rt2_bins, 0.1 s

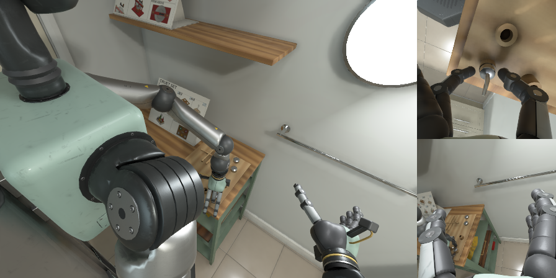R 409 -464 392, 91 35 -21, 30 -92 -25, 126, tips 0 -75 145, 23 74 147, 0 74 147, -23 74 147. L 416 -119 40, -3 -1 -100, 92 40 -3, 35, tips 0 27 145, 23 -102 129, 0 -25 146, -23 -102 130. Base. Camera 4 -382 851, 58 45 -68, 64 -76 4

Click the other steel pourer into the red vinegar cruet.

0 128 128 128 128 128 128 0 128 128 128 128 128 128 128 128 128 128 128 128 128 128 128 128 128 128 195 128 130 129 128 127 127 128 124 130 128 128 127 128 128 128
